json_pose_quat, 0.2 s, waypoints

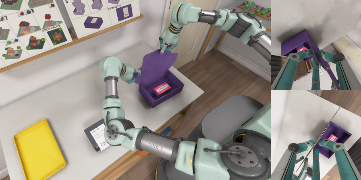R 612 -42 1081, 27 -1 -96, -96 1 -27, 16, tips 0 -13 147, 14 8 147, -15 9 146. L 615 144 975, 12 -63 -77, 99 7 10, 14, tips 0 15 147, 13 -7 147, -13 -7 147. Base. Camera 139 476 1624, 48 -35 -80, -56 -83 2
{"right": {"position": [0.612, -0.042, 1.081], "rotation": [0.094, -0.698, 0.703, -0.100], "gripper": 0.016, "thumb": [0.000, -0.013, 0.147], "index": [0.014, 0.008, 0.147], "middle": [-0.015, 0.009, 0.146]}, "left": {"position": [0.615, 0.144, 0.975], "rotation": [0.279, 0.655, 0.675, -0.193], "gripper": 0.014, "thumb": [0.000, 0.015, 0.147], "index": [0.013, -0.007, 0.147], "middle": [-0.013, -0.007, 0.147]}, "base": [0.000, 0.000, 0.000]}

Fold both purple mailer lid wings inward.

{"right": {"position": [0.612, -0.042, 1.082], "gripper": 0.000, "thumb": [0.000, -0.011, 0.146], "index": [0.007, 0.005, 0.147], "middle": [-0.009, 0.005, 0.147]}, "left": {"rotation": [0.281, 0.655, 0.675, -0.192], "gripper": 0.000, "thumb": [0.000, 0.010, 0.147], "index": [0.006, -0.004, 0.147], "middle": [-0.004, -0.003, 0.147]}, "base": [0.000, -0.001, 0.001]}
